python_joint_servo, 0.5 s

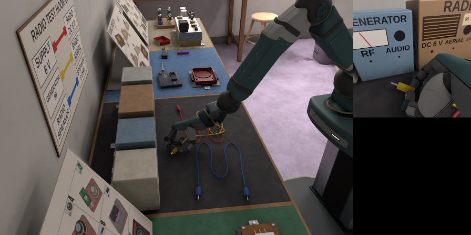R joints -1 33 113 -21 56, 694 42 5, 46 50 -73, 75 -66 2, 0, tips 18 36 105, 19 56 107, 6 43 70. Torso joints 472. Base. Camera 833 772 655, -16 -81 -57, -98 22 -3
arm.servo_j([-0.009, 0.579, 1.971, -0.372, 0.983])
arm.gripper.move(0.000)
arm.move_thumb(0.018, 0.036, 0.105)
arm.move_index(0.019, 0.056, 0.107)
arm.move_middle(0.006, 0.043, 0.070)
torso.move(0.472)
base.move(0.000, 0.000, 0.000)

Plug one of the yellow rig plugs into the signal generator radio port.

arm.servo_j([-0.042, 0.511, 1.821, 0.117, 1.395])
arm.move_thumb(0.019, 0.048, 0.099)
arm.move_index(0.022, 0.043, 0.099)
arm.move_middle(0.007, 0.043, 0.065)
